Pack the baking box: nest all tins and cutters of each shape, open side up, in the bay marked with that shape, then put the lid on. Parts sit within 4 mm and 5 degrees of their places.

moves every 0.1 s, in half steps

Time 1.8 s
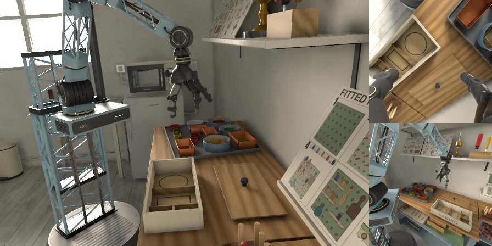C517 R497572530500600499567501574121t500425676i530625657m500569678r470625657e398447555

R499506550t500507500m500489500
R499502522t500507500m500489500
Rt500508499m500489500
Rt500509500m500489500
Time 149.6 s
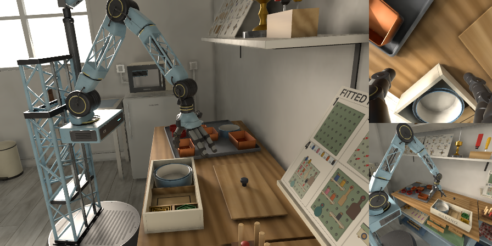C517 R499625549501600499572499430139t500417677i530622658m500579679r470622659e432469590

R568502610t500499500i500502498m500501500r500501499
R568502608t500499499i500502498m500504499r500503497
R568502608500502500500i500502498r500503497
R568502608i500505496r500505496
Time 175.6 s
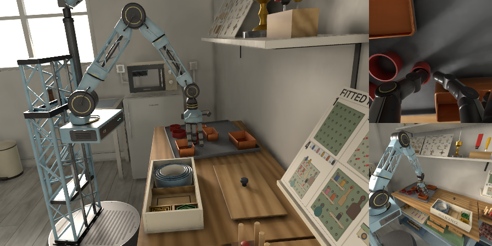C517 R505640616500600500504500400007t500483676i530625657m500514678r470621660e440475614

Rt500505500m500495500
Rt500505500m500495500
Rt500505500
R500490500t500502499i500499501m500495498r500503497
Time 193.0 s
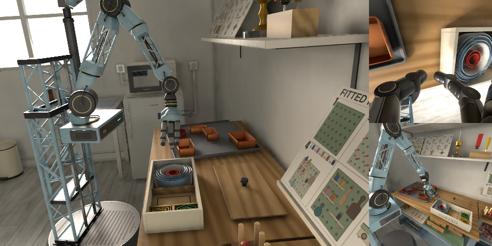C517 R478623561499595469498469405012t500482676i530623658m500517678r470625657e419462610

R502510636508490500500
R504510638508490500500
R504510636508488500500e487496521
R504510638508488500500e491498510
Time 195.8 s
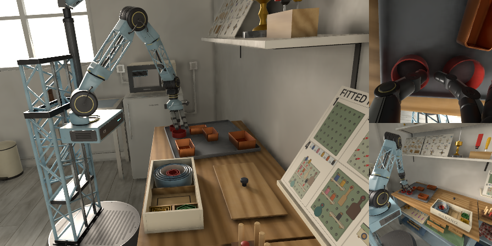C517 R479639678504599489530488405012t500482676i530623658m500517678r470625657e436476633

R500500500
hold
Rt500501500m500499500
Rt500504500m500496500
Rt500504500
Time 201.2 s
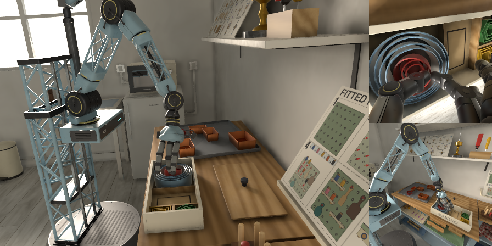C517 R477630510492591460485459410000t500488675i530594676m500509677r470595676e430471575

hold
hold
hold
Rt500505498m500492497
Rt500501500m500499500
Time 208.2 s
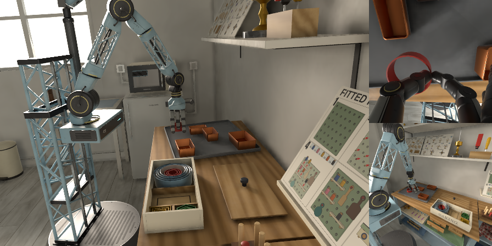C517 R483627642501600500503500400000t500490675i530615665m500510677r470616663e425465608

R495476412494504502500i500493505r500492506e468482464
R494488403494506502500i500492505r500492505
R494492401494506502500i500495503r500492505
R492492401492506500500i500495503r500492505
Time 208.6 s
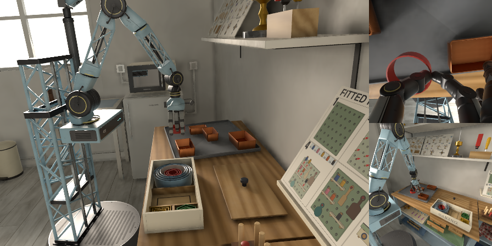C517 R482624622500600496500496400000t500490675i530607671m500510677r470607670e420461601

R494490403492504500500i500494503r500492505
R492492403492504500500r500492504
R494492401492506502500i500495502r500492504
R494492401492506502500i500495502
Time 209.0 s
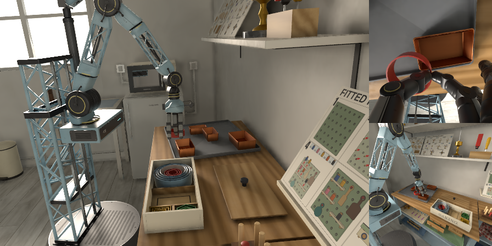C517 R481622602500600491496491400000t500490675i530600674m500510677r470597675e415459597

R494490403492504502500i500495502e485496475
R492492401492504500500e486498473
R494492401492506500500
R494492403492506502500
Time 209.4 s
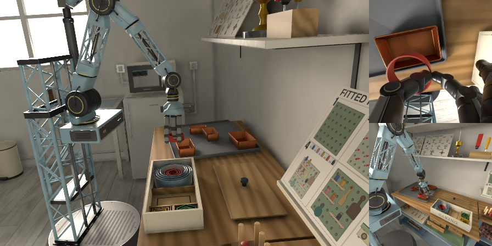C517 R480621582500599487493487401000t500490675i530596676m500510677r470595676e412459591

R494492403492506502500
R494492401492504500500
R494490401492504500500
R494490403492506502500
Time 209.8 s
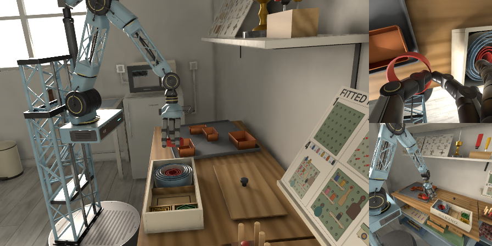C517 R479619562499598482490482402000t500490675i530596676m500510677r470595676e411459587

R494492403492506502500
R494492401492506502500e500504472
R494492401492504500500e500506470
R492492401492504502500e502506472
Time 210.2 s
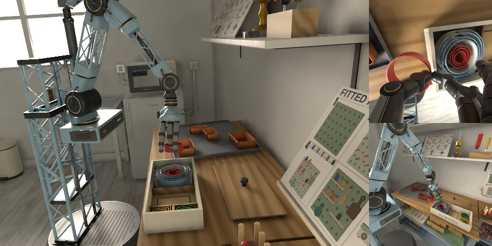C517 R478618542497597477486477404000t500490675i530596676m500510677r470595676e411460581

R494492403492506502500
R494490403492506502500
R494492403492506500500
R492492401492504502500
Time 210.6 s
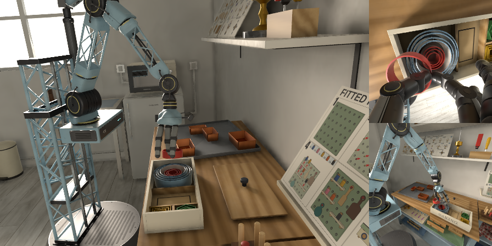C517 R477616522496596473482473405000t500490675i530596676m500510677r470595676e413462576

R493492409492504502500
R495492420492504502500
R497494446
R500498474
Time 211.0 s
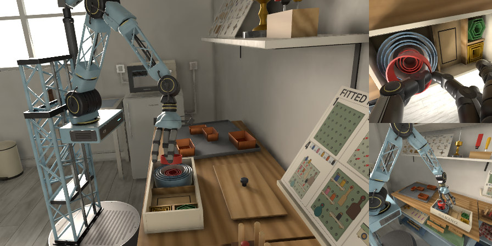C517 R477615507494595470481469407000t500490675i530596676m500510677r470595676e415464571

hold
hold
hold
hold
R500504500500506494500
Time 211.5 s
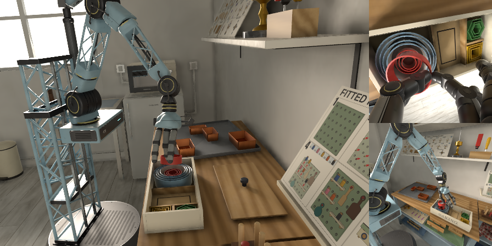C517 R477615507494595469481469407000t500490675i530596676m500510677r470595676e415464571

R498512502499512490500e496500494
R496530502499514490500e507506490
R498546502500510492500e523514489
R502556502500506494500e535520488
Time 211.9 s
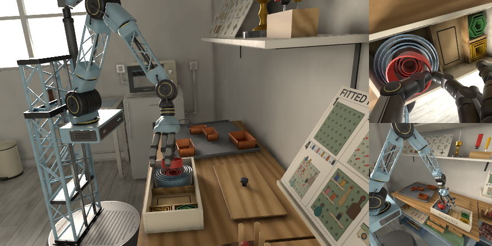C517 R477620507498595469472470409000t500490675i530596676m500510677r470595676e417465570

R500554500e537522488
R500542500
R500530500
R500514500
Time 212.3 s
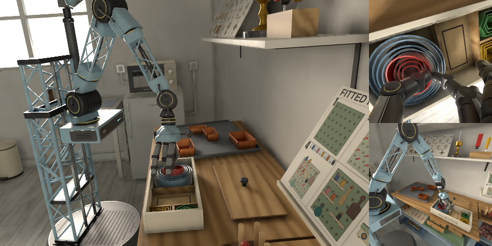C517 R477629507498595469470470409000t500490675i530596676m500510677r470595676e423469568

hold
hold
hold
Rt500505498m500491496
Rt500499500m500499500
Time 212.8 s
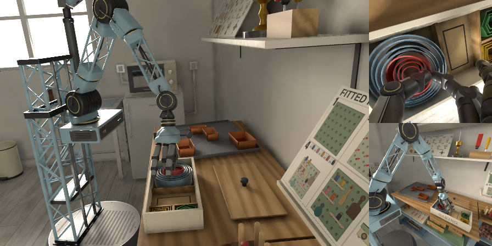C517 R477630507499595469470470409000t500490675i530596676m500510677r470595676e423469568

Rm500501500
hold
Rt500500499m500501500
Rt500499500
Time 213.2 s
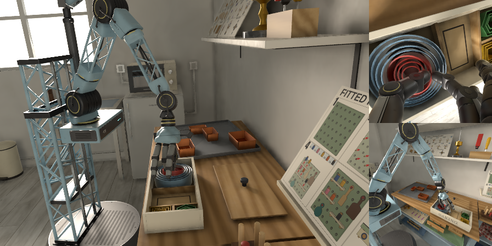C517 R477630507499595469470470409001t500488676i530596676m500512678r470595676e423469568

Rt500495500m500504500
Rm500505500
Rt500495500i500507497m500503500r500507497
Ri500517490r500517491
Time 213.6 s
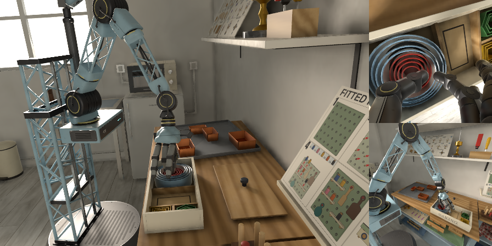C517 R477630507499595469470470409010t500484676i530597675m500516678r470597676e423469568

Ri500519488r500522487
Ri500518488r500519487e509502511
Ri500513491e515502519
Ri500508494r500506495e517502521
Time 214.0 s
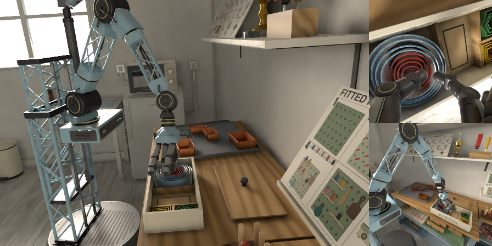C517 R477630507499595469470470409011t500482676i530621661m500516678r470620661e425469570

R500500500i500504497r500504496e515502521
Re515504521
Rr500503497e515504521
R500494500i500501499r500503497
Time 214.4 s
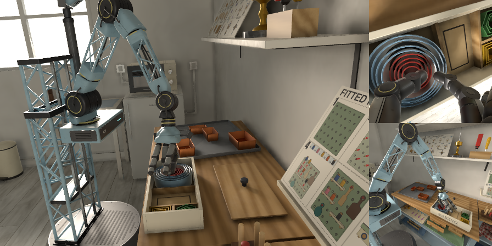C517 R477630507499595469470470409011t500482676i530624658m500516678r470620661e427470574

R498486500r500503497
R500476500
R500468500r500503497
R500464500506500500500r500503497
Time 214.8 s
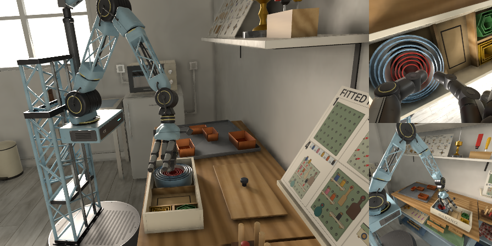C517 R477626507499595469470470409011t500482676i530624657m500516678r470619662e425468575

R500462498514500499500r500506495
R498462496522500499500e458486471
R498466496524500499500r500505496e462492466
R502470500524500497500r500503497e466496466
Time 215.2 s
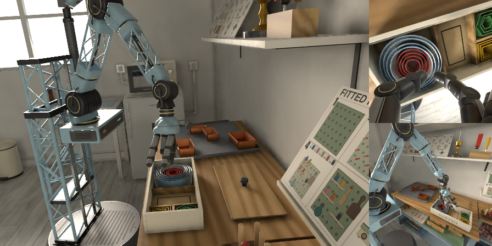C517 R476618507499598481470481406011t500482676i530624657m500516678r470623658e417465570

Re479498477
hold
hold
R500500498
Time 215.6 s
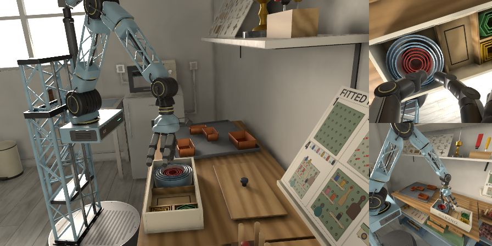C517 R477616507499599487470487406011t500482676i530624657m500516678r470625657e414465568

hold
hold
Rt500494503i500498502m500506502r500497502
Rt500474508i500489509m500526506r500488509
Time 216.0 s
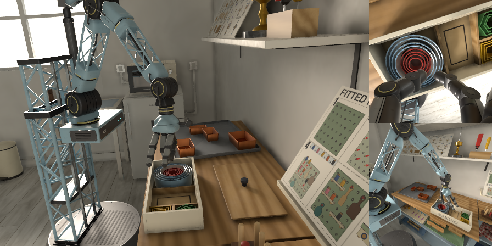C517 R477616507500599487470487406013t500481676i530624657m500517678r470624658e414465567

Rt500451507i500476516m500544506r500477516
Rt500436498i500475516m500559500r500472517
Rt500450494i500477512m500543496r500478513
Ri500487506m500531493r500487506
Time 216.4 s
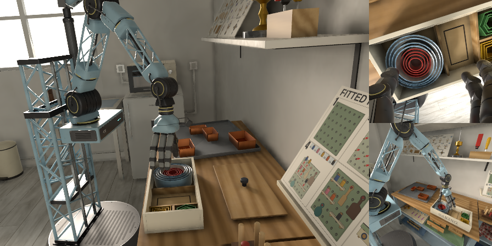C517 R477616507500599487470487406139t500417680i530595676m500580682r470594677e414465567

Rt500484494
hold
Rt500497498i500498500m500501499r500499500
R502486502500498500500t500503499i500495500m500496499r500496500
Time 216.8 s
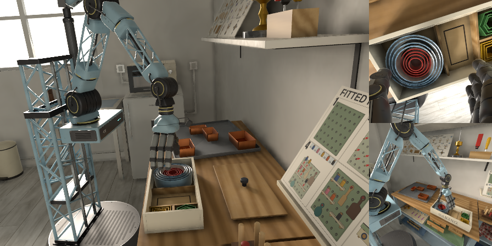C517 R477616507499599487470487405153t500409676i530590678m500589678r470590678e414465567

R504466506t500507500i500492500m500493500r500493500
R523462523500488502500t500509500i500491500m500491500r500491500
R545474545498474502500t500510500i500490500m500490500r500490500
R566494562496464502500t500509500i500490500m500490500r500490500
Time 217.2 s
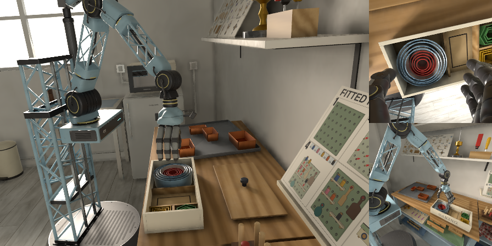C517 R483610513500599486482486403134t500420676i530577678m500577678r470577678e412463571

R572502568496460502500t500507500i500490500m500490500r500490500
R574506570496460502500t500506500i500490500m500490500r500490500
R574508570496460502500t500506499i500489500m500489500r500489500
R574508572494460500500t500507499i500489500m500489500r500489500
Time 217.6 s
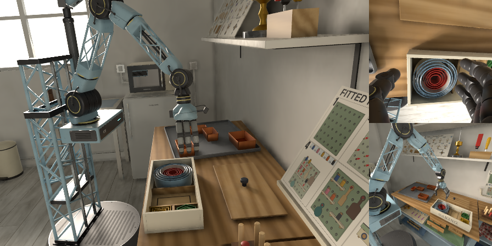C517 R498611528503599483510483402113t500428676i530564678m500564678r470564678e418464575

R574508572494458500500t500508500i500489500m500489500r500489500
R574508572496458498500t500509500i500489500m500489500r500489500
R574508570496460498500t500509500i500489500m500489500r500489500e526512506
R574506568496460498500t500510500i500489500m500489500r500489500
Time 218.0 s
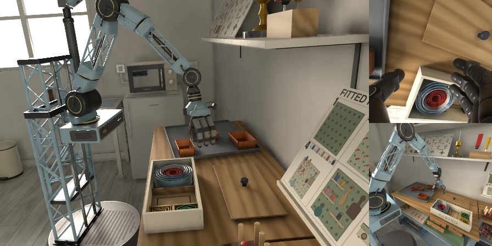C517 R513613543509598481538479410091t500437676i530551678m500551678r470551678e424466579

R574508570496460498500t500510500i500489500m500488500r500488500
R574508570496458498500t500510500i500488500m500488500r500488500
R574506572496458498500t500510500i500488500m500488500r500488500
R574508570496460498500t500510500i500488500m500489500r500489500
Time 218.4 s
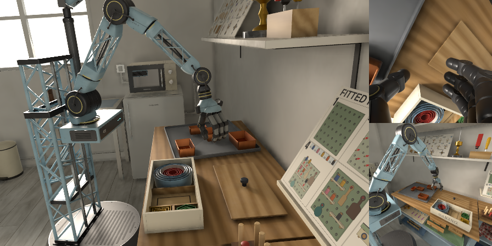C517 R528614558515597482563477426065t500448676i530536678m500536678r470536678e430470581

R576508571496460496500t500511500i500489500m500489500r500489500
R574508570496458496500t500511500i500489500m500489500r500489500
R572506568498458496500t500512500i500489500m500488500r500488500
R574508568498460496500t500512500i500488500m500489500r500488500
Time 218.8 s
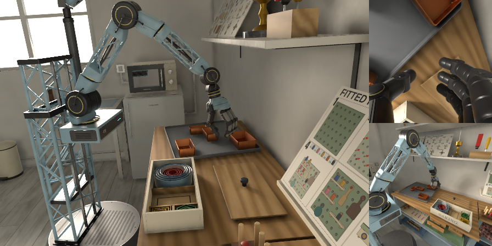C517 R543616572522597485581474447039t500461676i530523678m500523678r470523678e438475582

R574508568498460494500t500512500i500495500m500494500r500494500e535530492
R574508570498458494500t500512500i500495500m500496500r500496500
R574506568498458494500t500512500
R574506568498458496500i500499500
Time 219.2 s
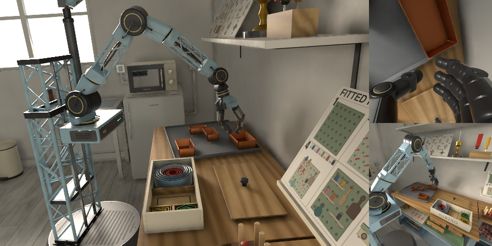C517 R558618587528596491592471473020t500475676i530517678m500517678r470517679e446481581

R574508570498460496500t500509497i500495498m500494498r500494498
R572510568500460494500t500502500i500499500m500499500r500499500
R570514566500460494500t500503500
R565522558500464494500t500508497i500497499m500497499r500497499
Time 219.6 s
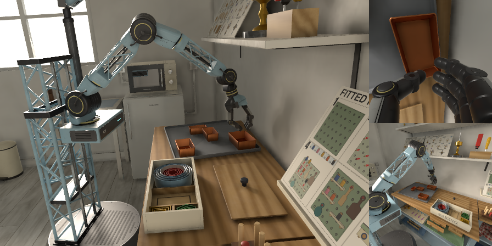C517 R573620602532595499595468500013t500480676i530516678m500515678r470515678e455490580

R559530554500468494500t500502500i500502500m500502500r500502500
R546536543500476496500i500502500m500502500r500502500
R532534530500482496500e531542488
R517524517502490496500e517526487
